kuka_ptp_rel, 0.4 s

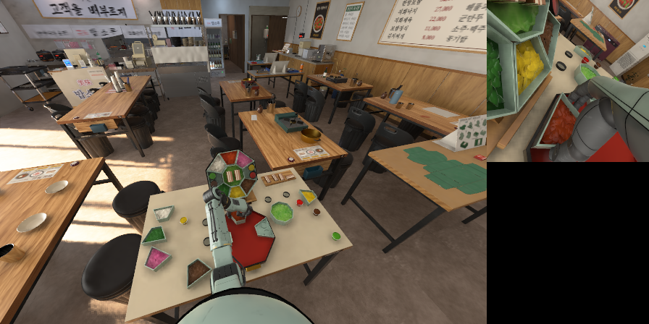R joints -17 23 79 -38 -100 84, 641 40 847, 0 -1 -100, 27 -96 1, 87, tips 20 5 149, 31 116 151, 8 107 149, -13 52 68. Torso joints 694. Base. Head 1 40. Camera 115 2 1684, 77 1 -64, 2 -100 0

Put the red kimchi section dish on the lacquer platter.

PTP_REL {A1 -0.01, A2 -0.04, A3 -0.20, A4 0.02, A5 0.18, A6 0.15}
GRIP(92.5)
SET_thumb({thumb_x -0.3, thumb_y -14.7, thumb_z -0.3})
SET_index({index_x 0.1, index_y 6.7, index_z -1.1})
SET_middle({middle_x 0.2, middle_y 9.1, middle_z 0.6})
